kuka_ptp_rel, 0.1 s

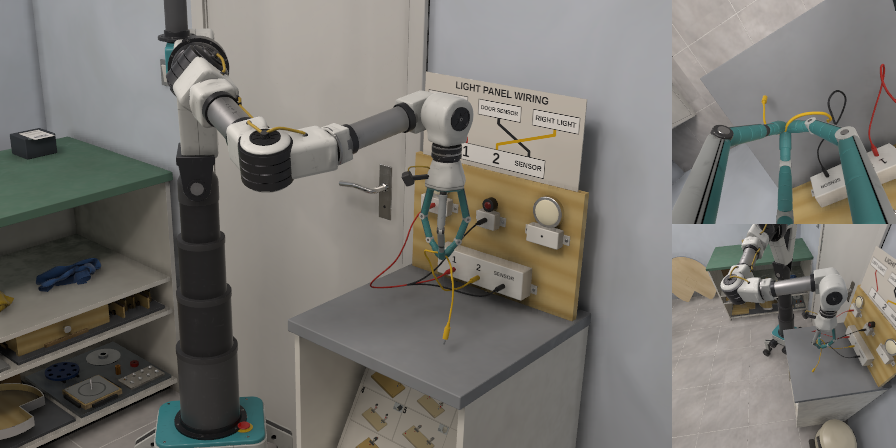R joints 49 70 -44 104 78 -100 -43, 511 -483 205, 0 0 -100, 32 95 0, 0, tips 0 -2 199, 4 5 199, -5 5 199. Torso joints 500. Base. Camera 101 -2185 927, 10 93 -35, 99 -11 0

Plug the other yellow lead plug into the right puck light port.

PTP_REL {A1 -0.05, A2 0.02, A3 0.04, A4 0.02, A5 0.05, A6 0.04, A7 -0.43}
GRIP(16.3)
